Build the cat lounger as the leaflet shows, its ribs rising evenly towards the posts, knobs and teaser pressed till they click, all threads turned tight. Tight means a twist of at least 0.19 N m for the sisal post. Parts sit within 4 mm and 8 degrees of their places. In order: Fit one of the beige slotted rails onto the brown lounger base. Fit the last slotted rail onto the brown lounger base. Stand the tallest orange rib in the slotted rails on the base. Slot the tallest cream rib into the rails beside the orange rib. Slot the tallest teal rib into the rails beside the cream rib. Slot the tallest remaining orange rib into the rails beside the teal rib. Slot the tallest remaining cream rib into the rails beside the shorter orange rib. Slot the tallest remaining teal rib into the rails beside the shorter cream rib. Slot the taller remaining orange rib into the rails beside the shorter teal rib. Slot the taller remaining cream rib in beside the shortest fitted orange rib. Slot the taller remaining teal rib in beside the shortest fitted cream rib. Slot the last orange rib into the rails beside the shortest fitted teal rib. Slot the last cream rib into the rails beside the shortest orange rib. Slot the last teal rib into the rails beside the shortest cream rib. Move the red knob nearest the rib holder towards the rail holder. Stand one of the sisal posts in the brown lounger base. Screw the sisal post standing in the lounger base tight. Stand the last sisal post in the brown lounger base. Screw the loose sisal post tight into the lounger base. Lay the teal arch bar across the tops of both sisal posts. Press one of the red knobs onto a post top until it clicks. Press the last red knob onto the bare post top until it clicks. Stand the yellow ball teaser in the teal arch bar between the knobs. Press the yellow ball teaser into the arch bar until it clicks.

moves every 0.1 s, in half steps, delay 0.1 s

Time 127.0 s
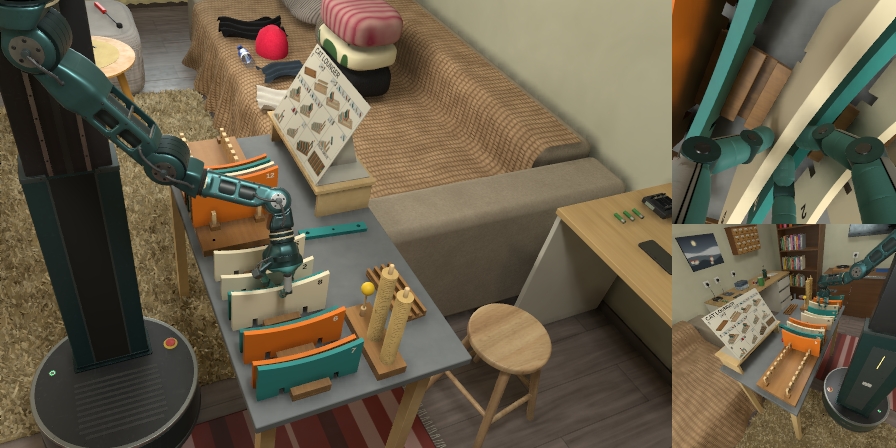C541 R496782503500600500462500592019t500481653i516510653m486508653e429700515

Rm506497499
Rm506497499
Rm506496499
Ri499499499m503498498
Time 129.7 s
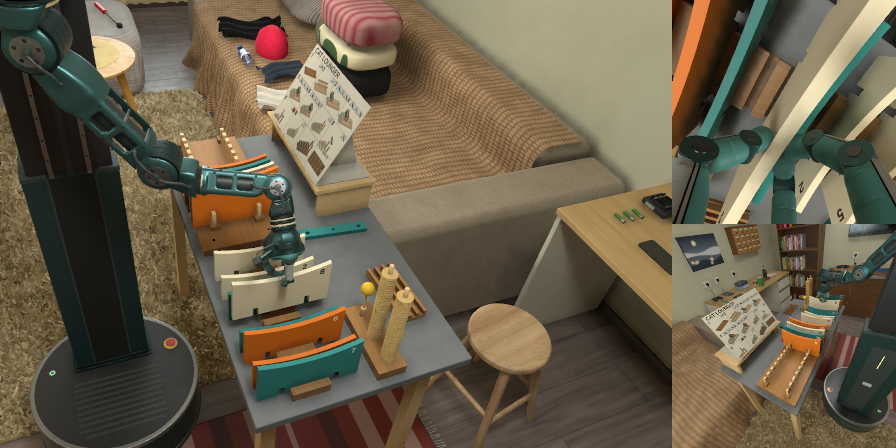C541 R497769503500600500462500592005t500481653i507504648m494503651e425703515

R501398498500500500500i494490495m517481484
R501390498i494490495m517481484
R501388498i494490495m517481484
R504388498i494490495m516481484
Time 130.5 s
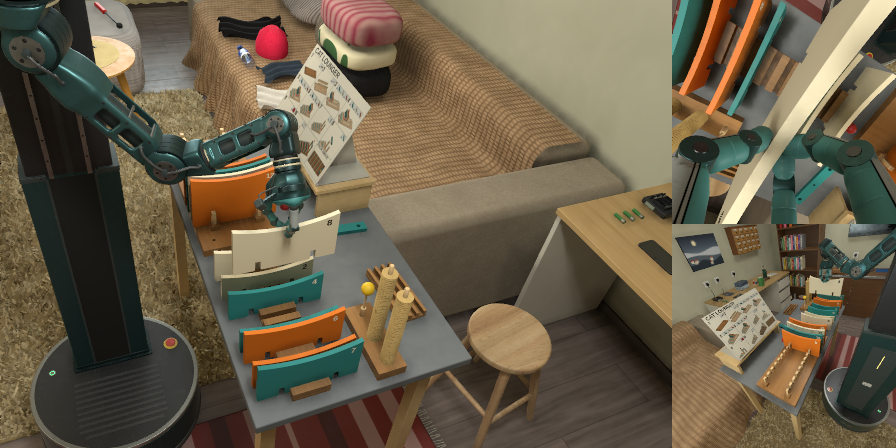C541 R497727503501600499462501592005t500481653i506504648m494503651e429700515

R501484498
hold
hold
hold
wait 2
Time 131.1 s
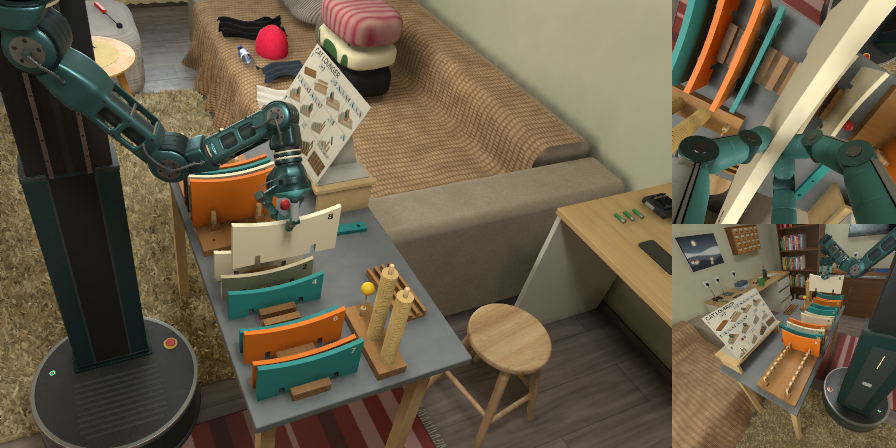C541 R497724503500600499462501592005t500481653i506504648m494503651e431698516

R499500497
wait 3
B497500502
B490500508
B478500517
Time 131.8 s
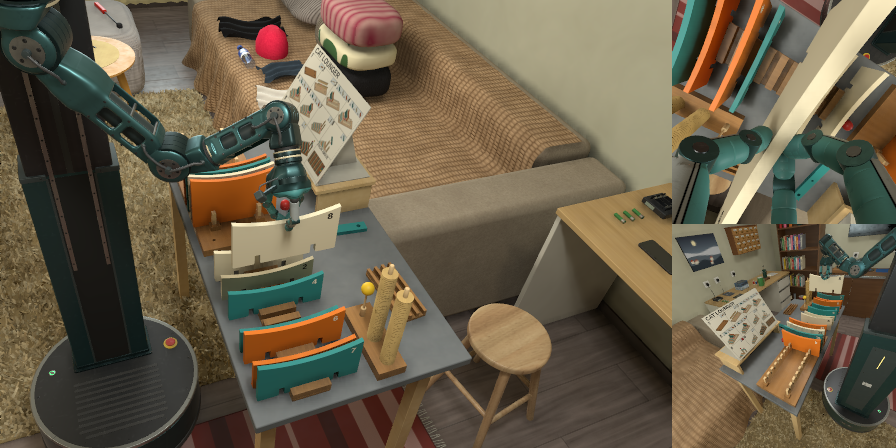C541 R496724504500600499462501592005t500481653i506504648m494503651e431698516

B465499528
B452498536
R496498514 B443498539
B438497542
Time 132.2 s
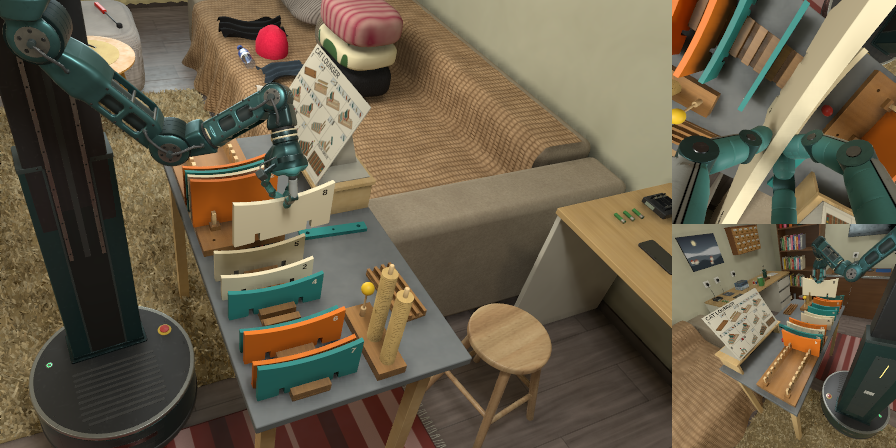C541 R493724528500600499454501589005t500481653i506504648m494503651e427698532

B435497550
B433496552
B432496552
B434496551
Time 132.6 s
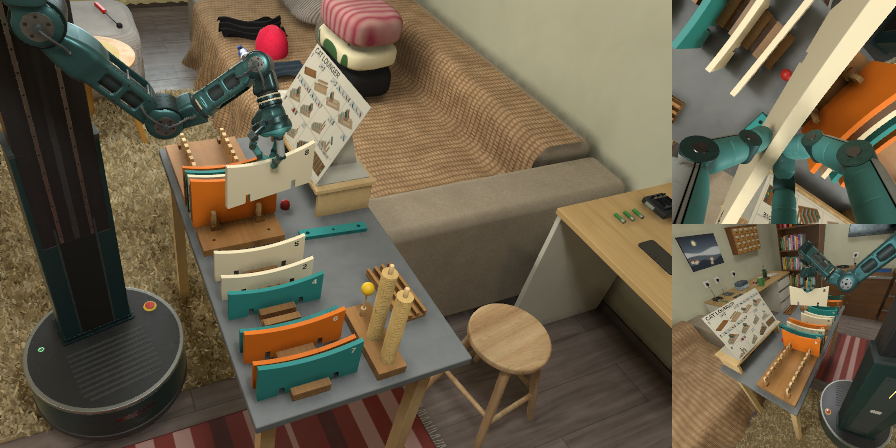C541 R480725568500600500442500581005t500481653i506504647m494503651e413699566

B437497549
B443497542
B452498536
B463498529
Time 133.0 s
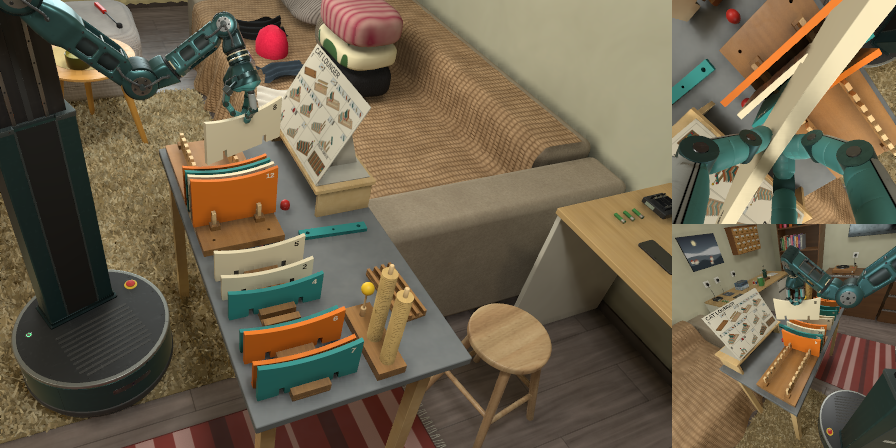C541 R459724613501600498431502572005t500481653i506504647m495503651e397698596

B475499519
R484492476 B486499509
hold
hold
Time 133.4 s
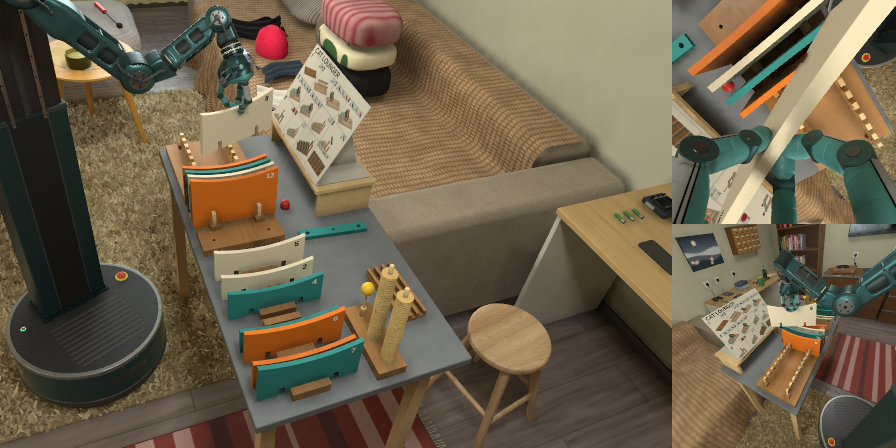C541 R452724622501600499428501569005t500481653i506504647m495503651e387699606

hold
hold
R509506508
hold
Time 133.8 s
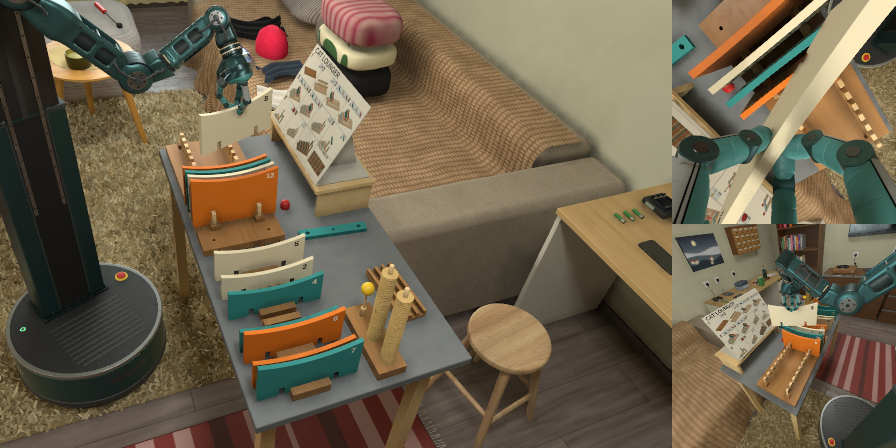C541 R453725622500600499428501569005t500481653i506504647m495503651e387698607

hold
hold
hold
hold
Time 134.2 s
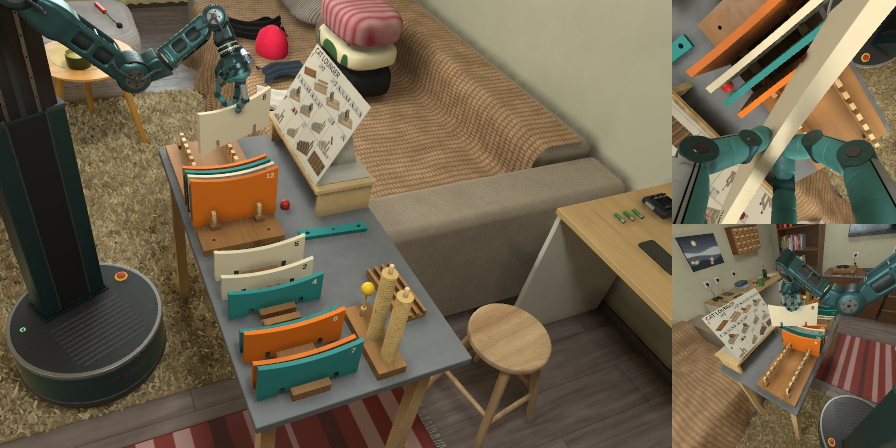C541 R451724621501600499427501569005t500481653i506504647m495503651e387698607

R501512510500504500500 B500500500
R489518515500508500500
R476530521500514500500
R470542527500520500500
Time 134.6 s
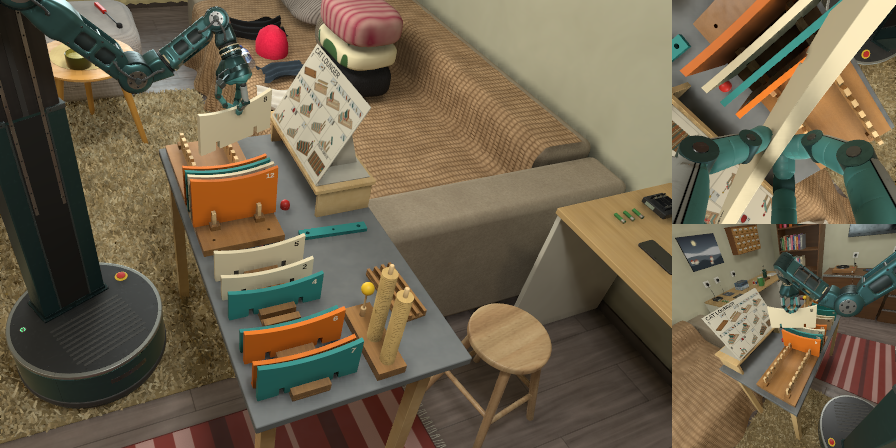C541 R451727624501600499430501571005t500481653i506504647m495503651e386699607

R467562532502526501500
R469578528502530501500
R472588512499532502500
R479590492500530500500
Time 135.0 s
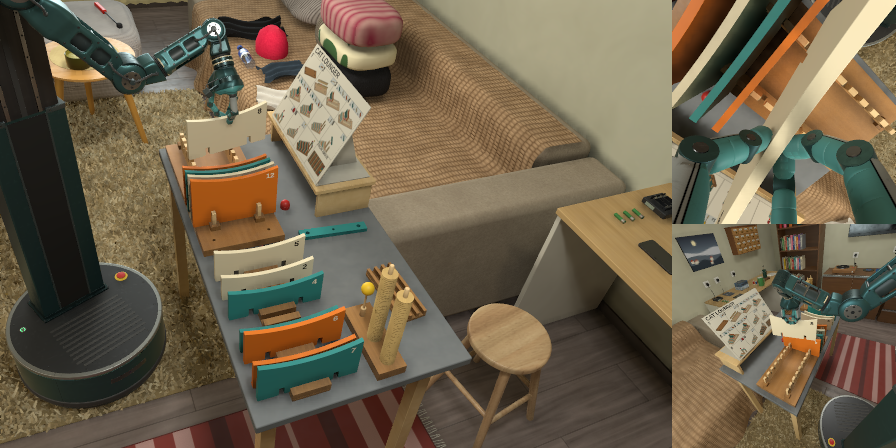C541 R445740629500600500445500583005t500481653i506504647m495503651e382701609

R484584479500524500500
R490574478500518500500
R496556486500512500500
R500538493
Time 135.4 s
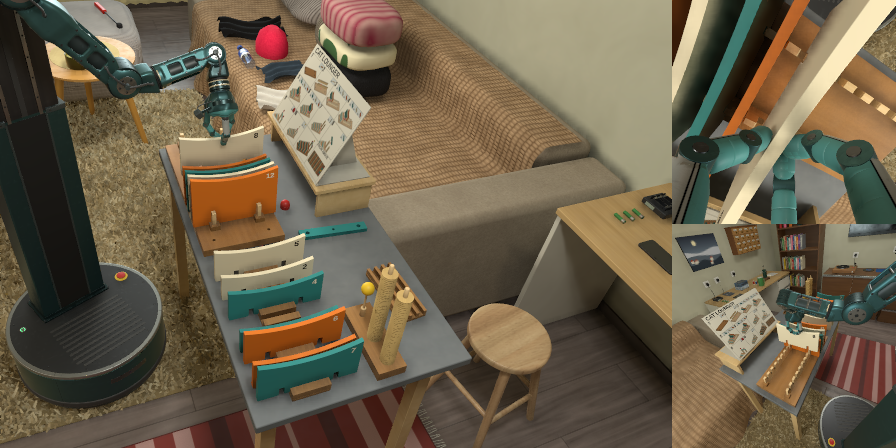C541 R442757626500600499459500591005t500481653i506504647m495503651e379704607

R501518498498502499500
hold
R500500500
hold
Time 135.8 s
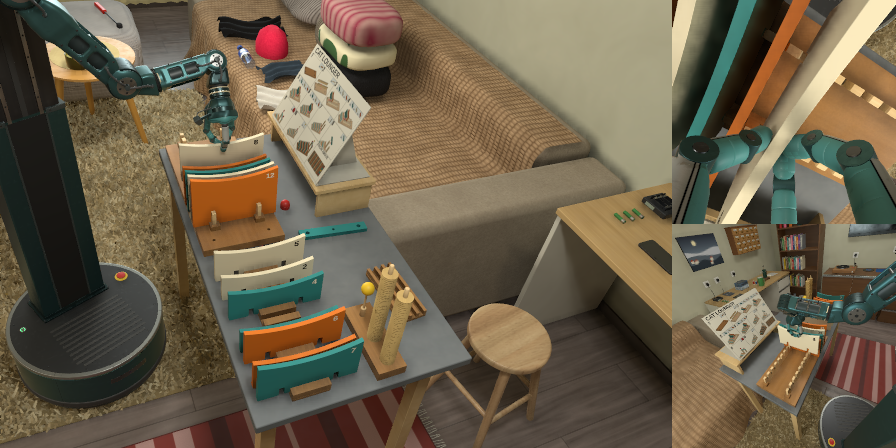C541 R442760625500600499461501592005t500481653i506504647m495503651e379704607

hold
hold
hold
R499500502
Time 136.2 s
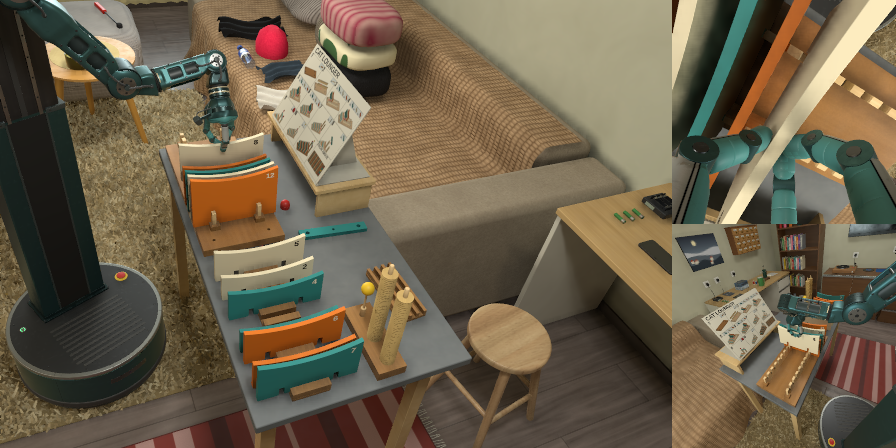C541 R442760625500600499461501592005t500481653i506504647m495503651e379704607

hold
hold
hold
R500506500498500499500
R499514502
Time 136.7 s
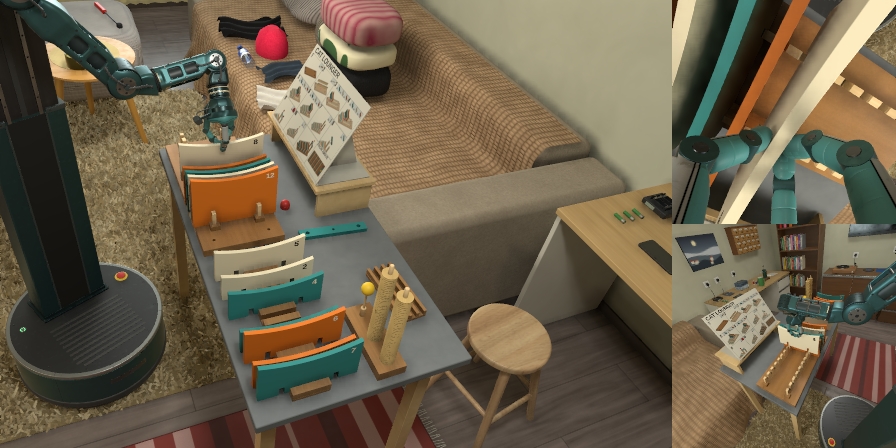C541 R442760625500600499461501592005t500481653i506504647m495503651e379704607

R499520502498498499500
R499522502
R500528500
R500534500
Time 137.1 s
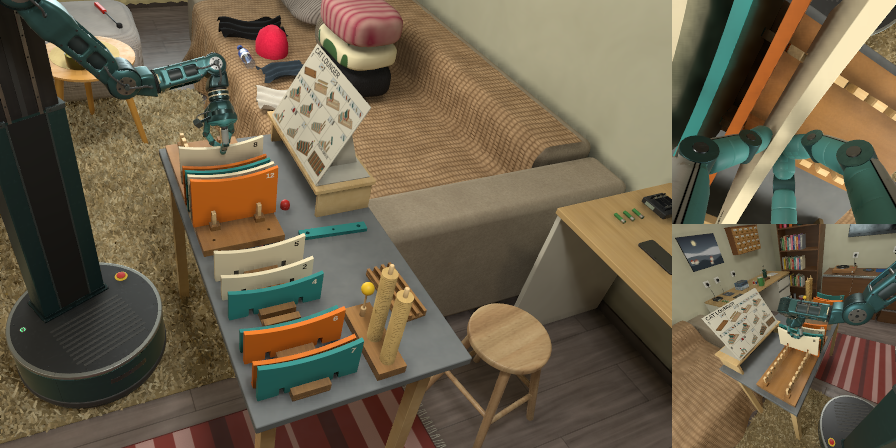C541 R441764625500600498460502592005t500481653i506504647m495503651e379704607

R500534500
R500530500
R500530500
R500534500
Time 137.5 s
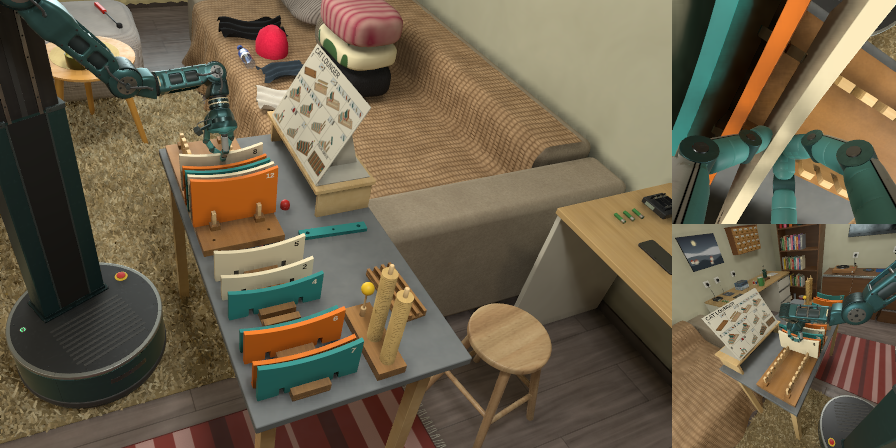C541 R441770625500600498460502592005t500481653i506504647m495503651e379704608

R500532500
R500524500
hold
hold
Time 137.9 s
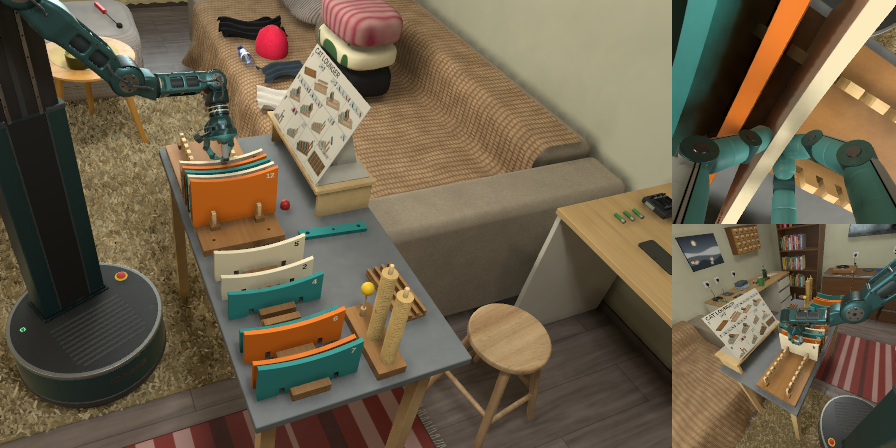C541 R441776625500600498460502592005t500481653i506504647m495503651e380702609

hold
R500504500t500512495i492496495m512493492
Rt500501500i499500500m501500500
Rt500499500i501500500m499500500
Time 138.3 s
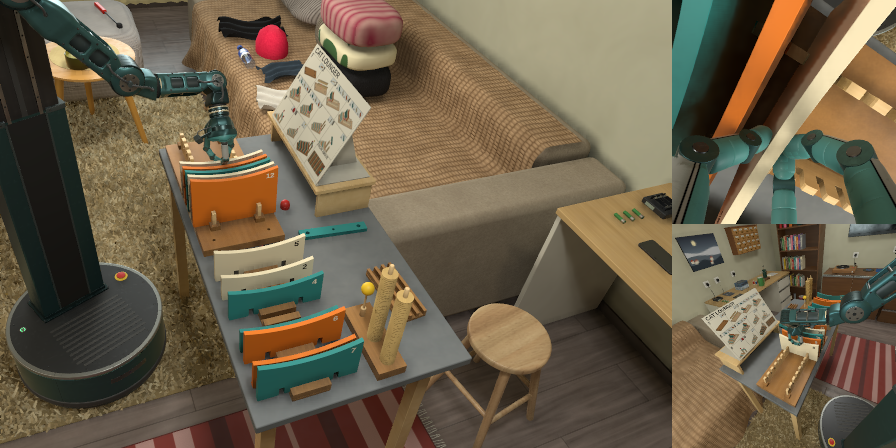C541 R441777625501600498460502592006t500480653i506504648m494503651e381702609

Rt500499500i501501500m499501500
Rt500499499i502501500m499501499
R501504498t500498499i503501500m498501499
Rt500497499i503502500m497502499
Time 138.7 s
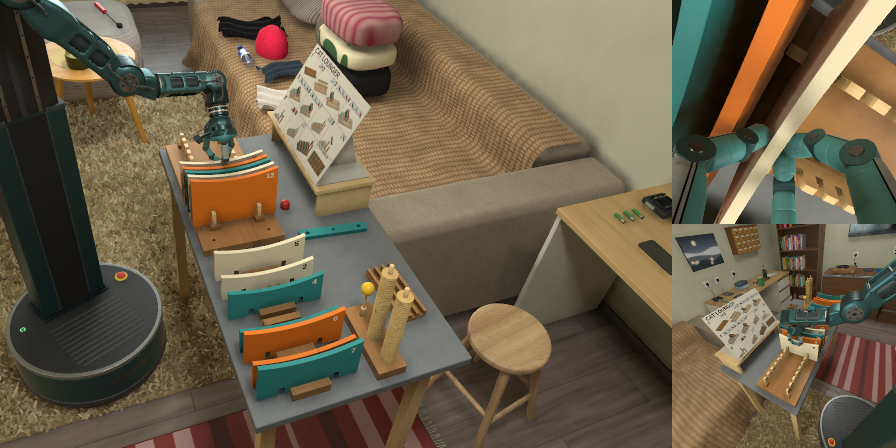C541 R441777626501600498460503592010t500478653i508505648m492504651e381702609

hold
Rt500497500i501500500m498501500
Rm500500501
R502500497t500497501
R503496495
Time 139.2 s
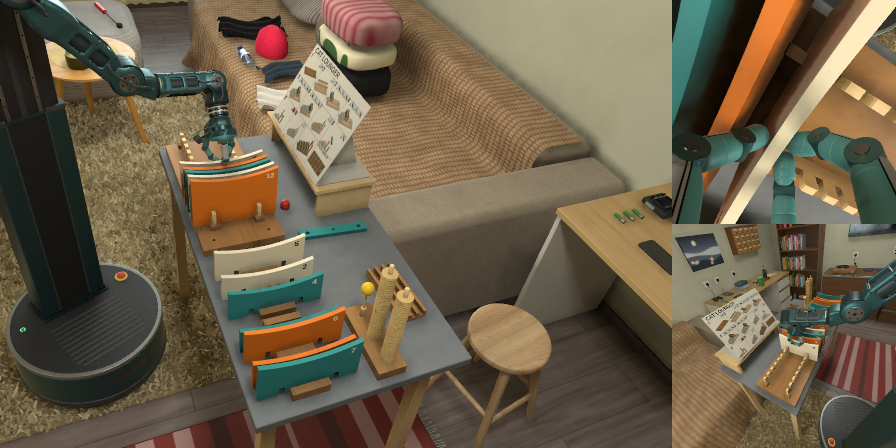C541 R441777626501600498460503592015t500477652i511506648m490506651e380702609

R503486495t500497501
R503472495t500497501
R502460497t500494500i507504502m491505500
R501456498t500497500i509505504m489506501
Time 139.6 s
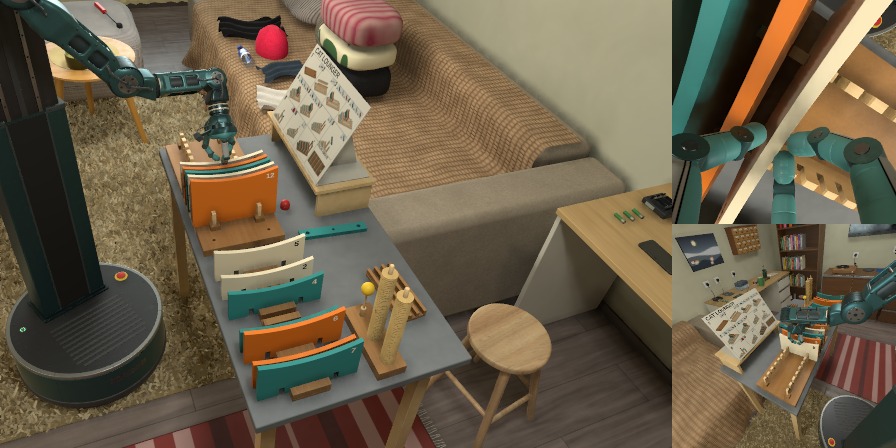C541 R442773625501600498460503592016t500474653i510506648m490506652e380703608

R503450495500494500500t500499500i509505504m490506501
R508438491502486501500t500503500
R510432483503480502500t500504500i503502501
R511434477503478502500
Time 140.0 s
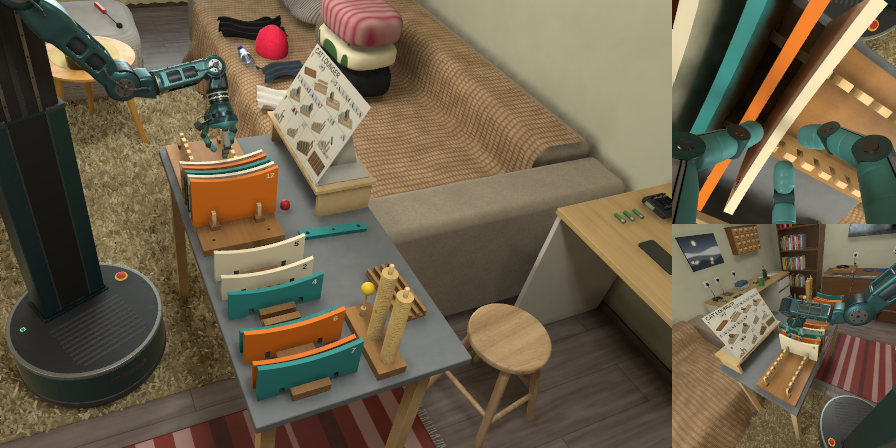C541 R442762624501600498456502590033t500472653i520511652m479512652e378705606

R510446478501480503500
R509460484501486503500i501501500
R505478491502490501500
R502492497
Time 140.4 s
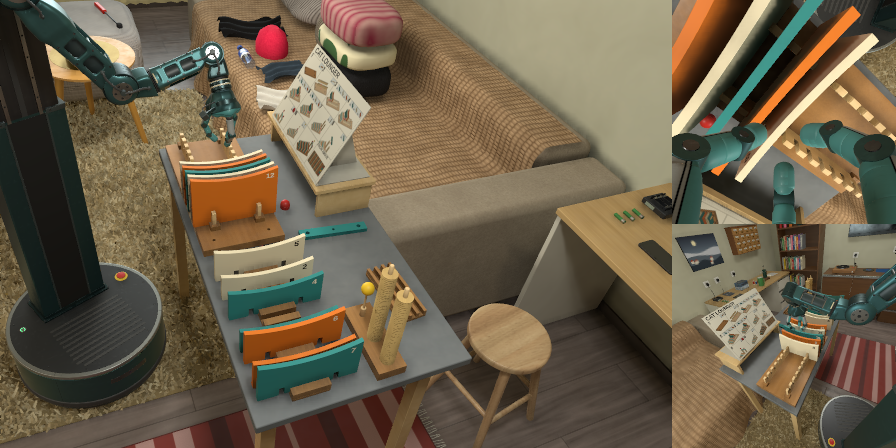C541 R444750619499600500444500583033t500475653i521512652m478512653e378706603

R501500498
hold
hold
B500500496
B500500487
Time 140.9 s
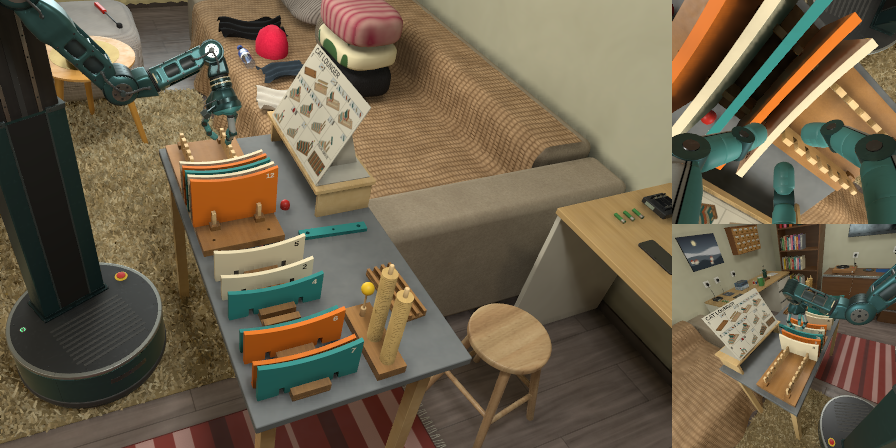C541 R445749619499600500442499582033t500475653i522513652m478512653e378706603

B500500480
B500500482
B502500491
B507500496
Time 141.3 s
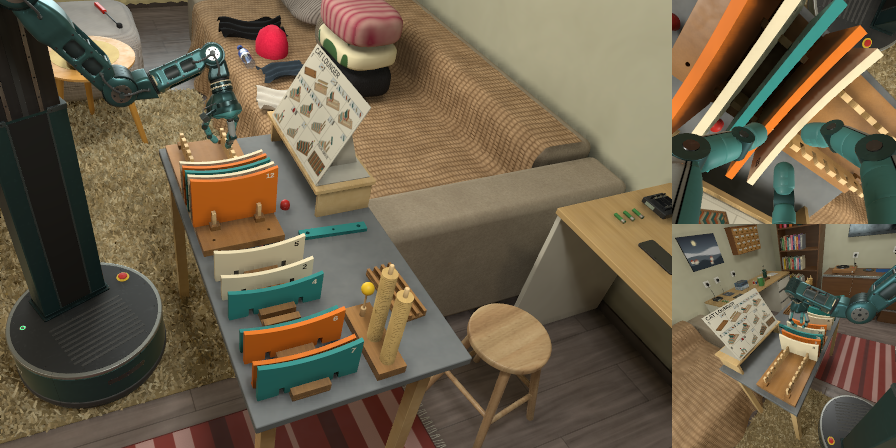C541 R446749614499600500446499584033t500475653i522513652m478512653e378706600

B516500495
B525500491
B533500488
B540500484
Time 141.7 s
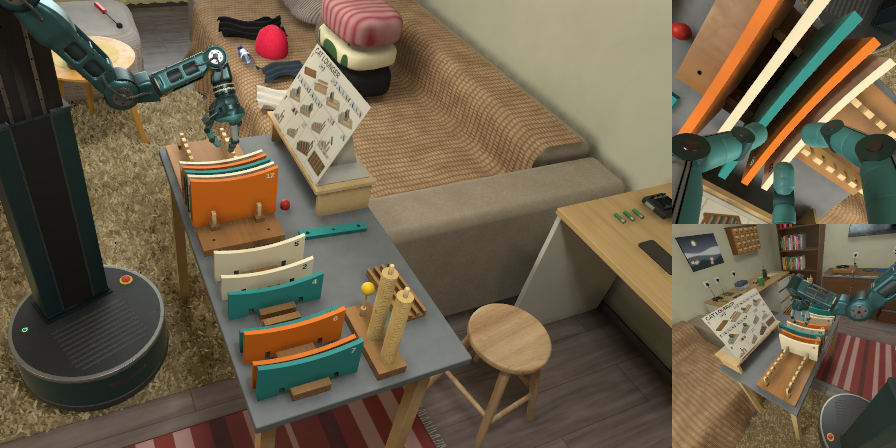C541 R449748608500600500448500585033t500475653i522513652m478512653e383706595

B548499481
B555499478
B560499476
B564499474
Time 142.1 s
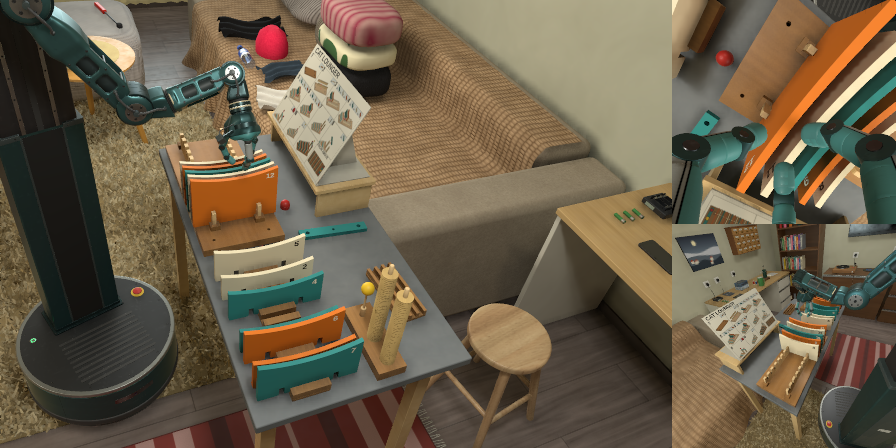C541 R463748587500600500452499588033t500475653i522513652m478512653e396706578

B569498471
R501502498 B573498470
B575498470
B575498471
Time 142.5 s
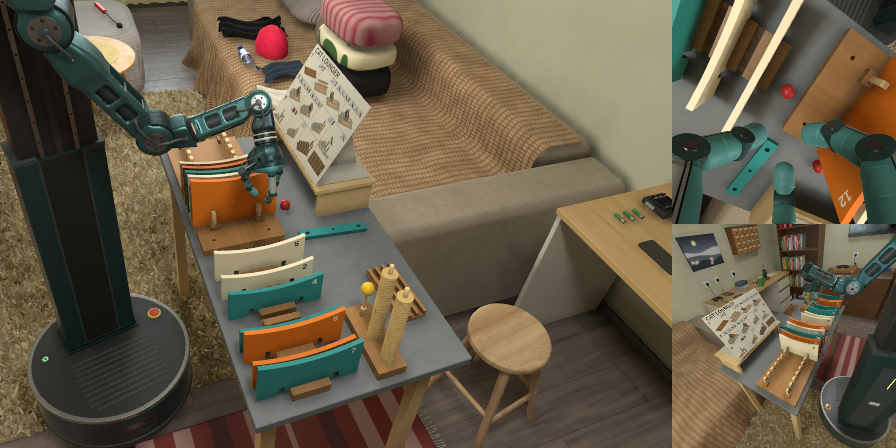C541 R483750552499600501460498591033t500475653i522513652m478512653e412706552

B575498471
B573498467
B571498470
B569498472
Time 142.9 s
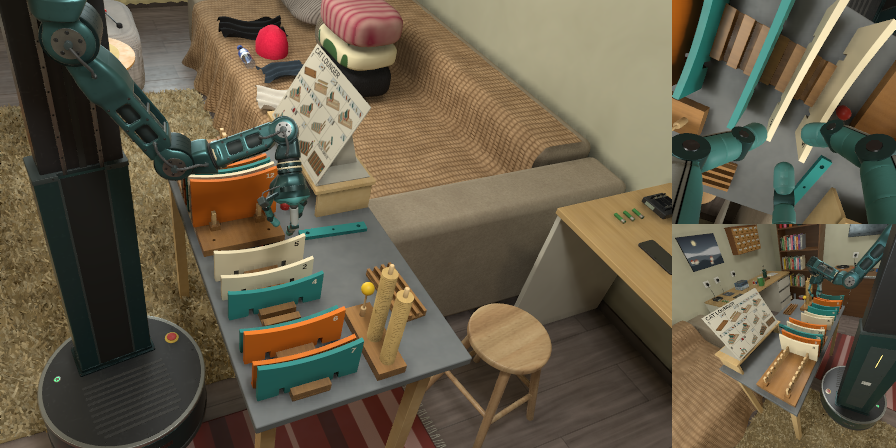C541 R498748522500600499467501595033t500475653i522513652m478512653e426708520

B565498473
B560499479
B553499481
B547499479
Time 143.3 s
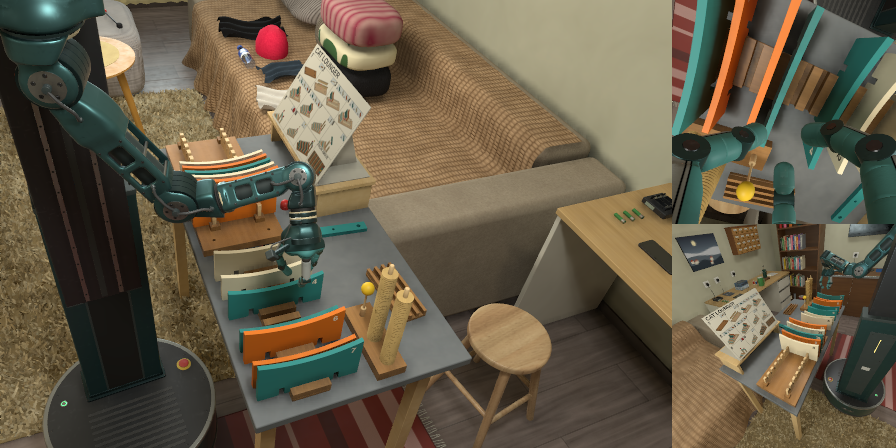C541 R509748482500600502475498597033t500475653i522513652m478512653e442706493

B539499483
R492494479 B530499488
B523499491
R503504479 B515499495
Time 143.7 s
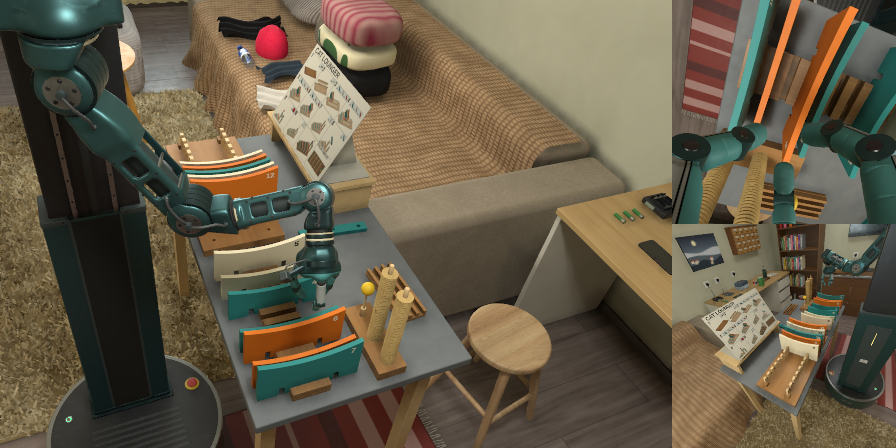C541 R515748466500600500480500598033t500475653i522513652m478512653e449705473

hold
hold
hold
hold
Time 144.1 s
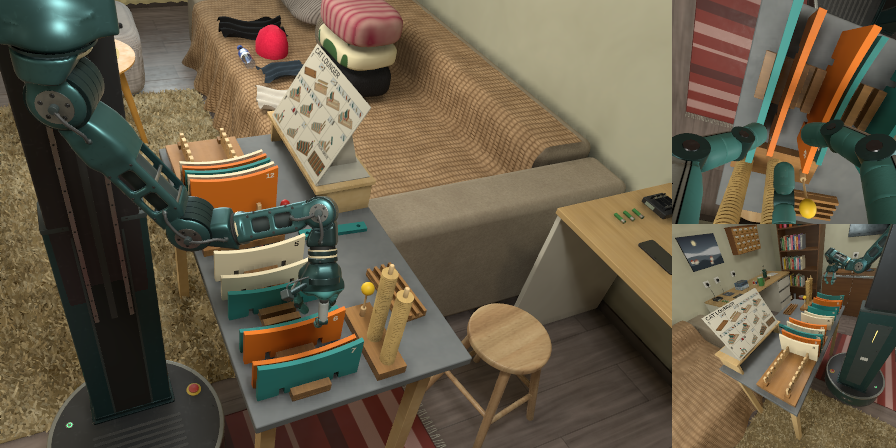C541 R518749458499600501481499598033t500475653i522513652m478512653e451705469

hold
hold
hold
hold
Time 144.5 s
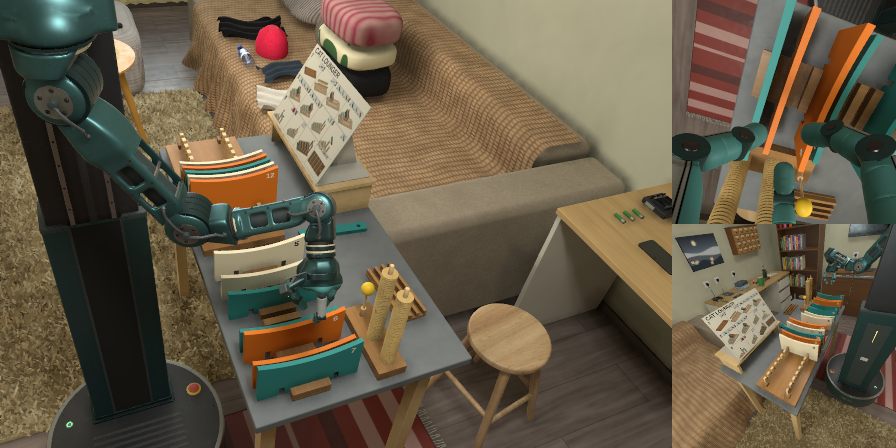C541 R516748459500600501481499598033t500475653i522513652m478512653e451705469

hold
hold
hold
R500516488500496500500 B500500500
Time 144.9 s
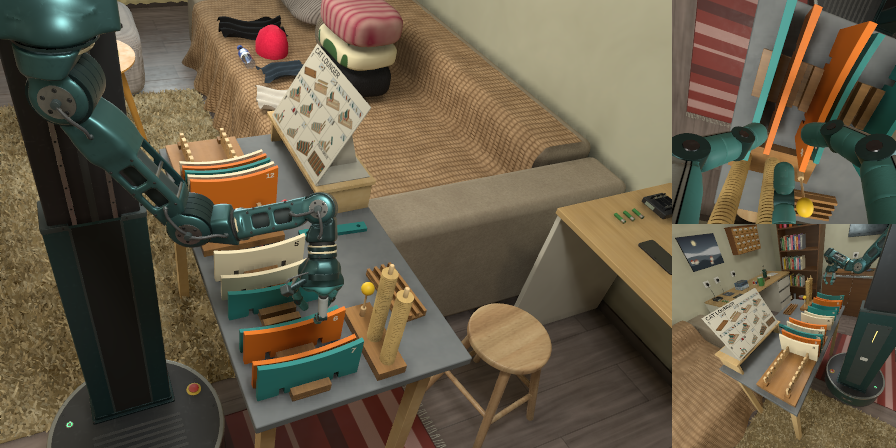C541 R517748459500600500481499598033t500475653i522513652m478512653e451705469

R501534487500492500500
R502562485500484500500
R505580484500480500500
R502594480498480499500
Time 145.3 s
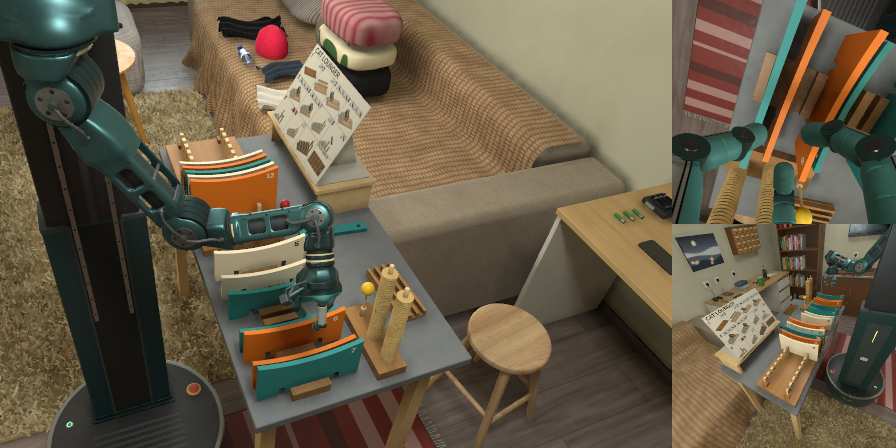C541 R517754457500600501475499597033t500475653i522513652m478512653e449707468

R503592479499482497500
R503578483499486497500
R503554490500492500500
R503530495
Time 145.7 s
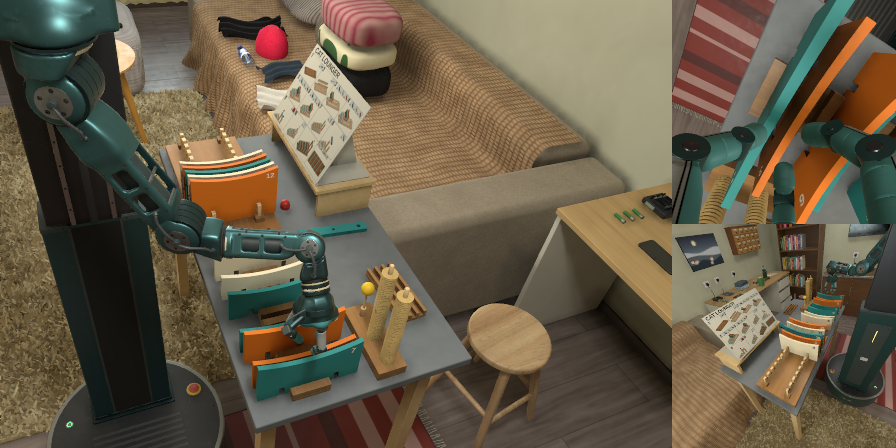C541 R516772454500600500463500593033t500475653i522513652m478512653e446708467

hold
hold
hold
hold
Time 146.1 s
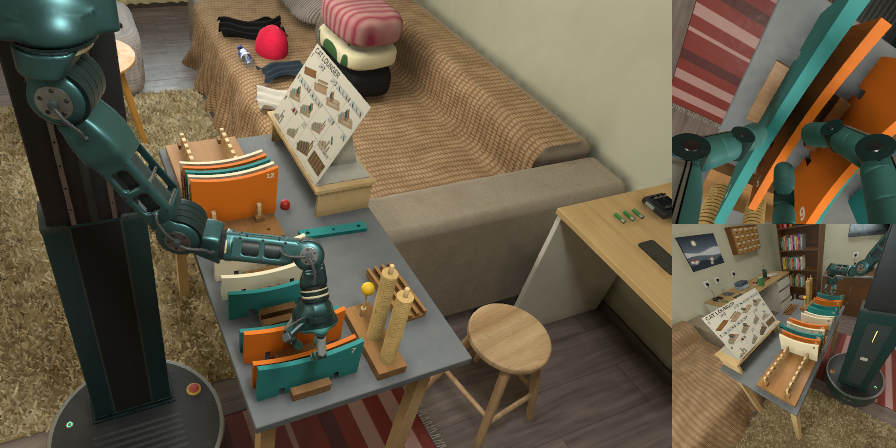C541 R516775454500600500462500592033t500475653i522513652m478512653e447708467

hold
R504506498
R506508497
hold
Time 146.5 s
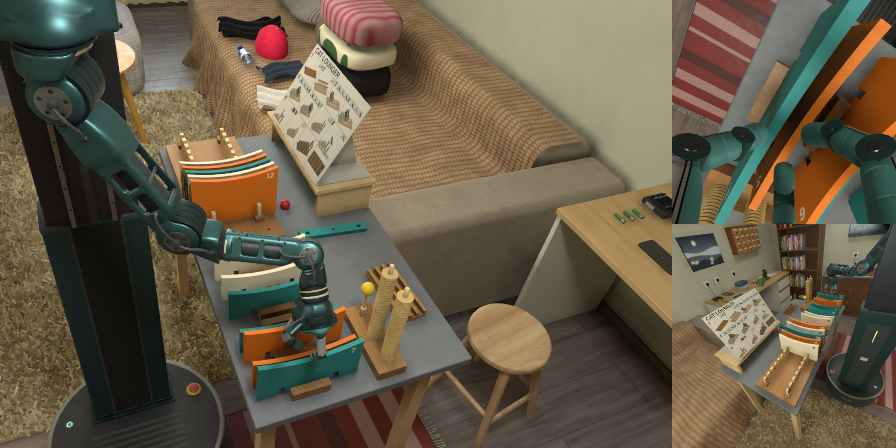C541 R516775453500600500462500592033t500475653i522513652m478512653e447708467

R505504496
hold
hold
R504516498
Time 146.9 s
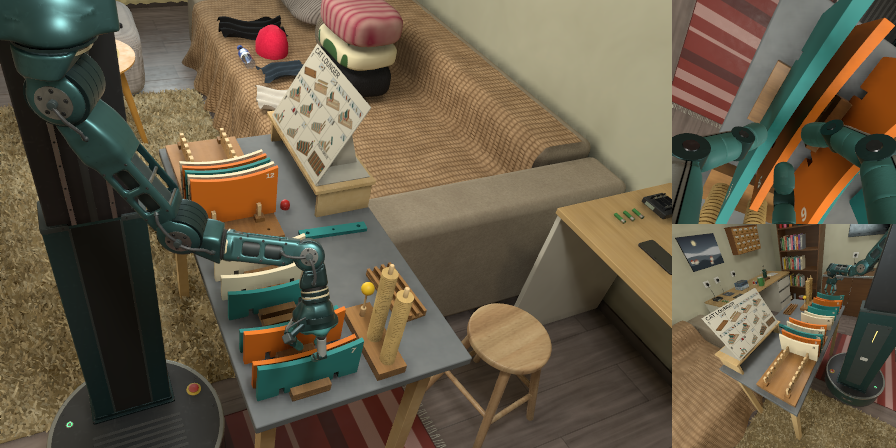C541 R517775453500600500462500592033t500475653i522513652m478512653e447708466

R505528496
R506536497
R506536497
R505534499
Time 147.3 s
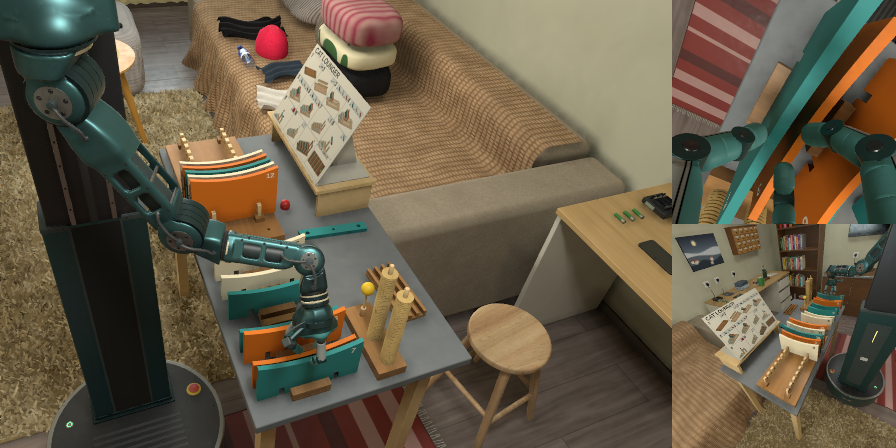C541 R517779453500600500462500592033t500475653i522513652m478512653e448707466

R504530498
hold
R505510499
hold
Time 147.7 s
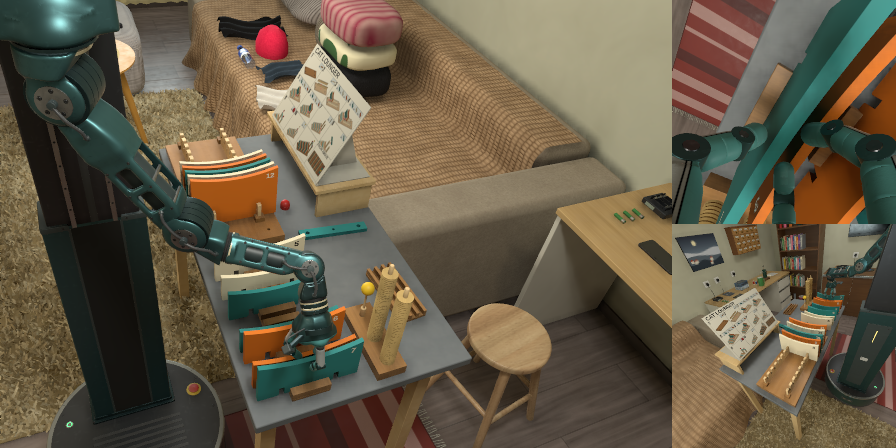C541 R517784453500600500462500592033t500475653i522513652m478512653e450706466

R504506498t500503500i498499500m503498500
Rt500505500i496498500m505497500
Rt500506500
Rt500505500i496498500m505497500
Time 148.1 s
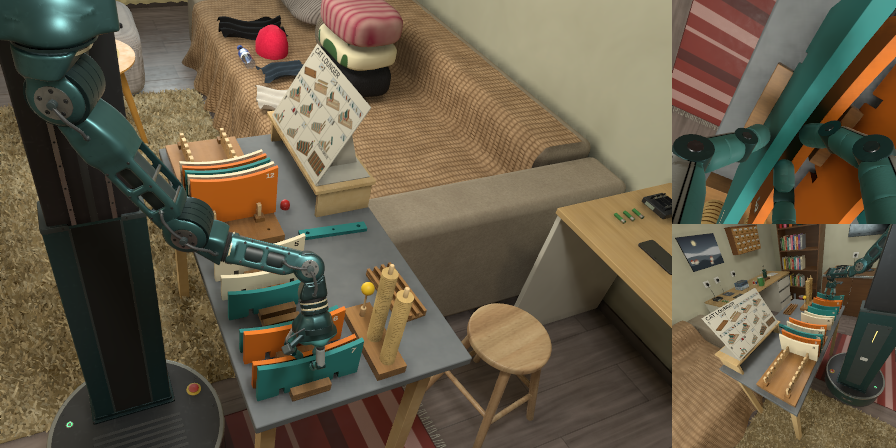C541 R517784453500600500462500592027t500479653i520511652m482511653e450706466

Rt500506500i496498500m505497500
Rt500506500i496498500m505497500
Rt500500499i496498500m505497499
Ri499500500m506496499
